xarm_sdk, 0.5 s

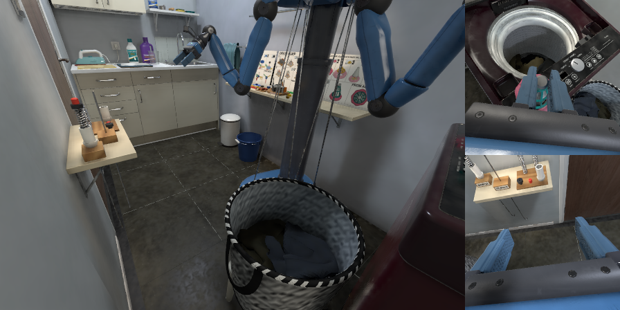R 355 -532 1053, 77 -22 -60, -28 -96 0, 94. L 346 576 1113, 65 45 -61, 56 -83 -2, 20. Base. Camera 1064 353 1135, -70 -52 -49, -61 79 2
right.set_servo_cartesian([355.3, -532.0, 1053.3, -180.0, -53.1, -16.2])
right.set_gripper_position(850)
left.set_servo_cartesian([346.0, 575.9, 1112.9, -178.0, -52.3, 32.4])
left.set_gripper_position(179)
base.move(0.0, 0.0, 0.0)

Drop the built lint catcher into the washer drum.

right.set_servo_cartesian([355.2, -531.8, 1053.4, -180.0, -53.1, -16.2])
left.set_servo_cartesian([401.9, 626.5, 1123.7, -177.5, -51.7, 32.6])
left.set_gripper_position(3)
base.move(0.1, 0.0, 0.0)
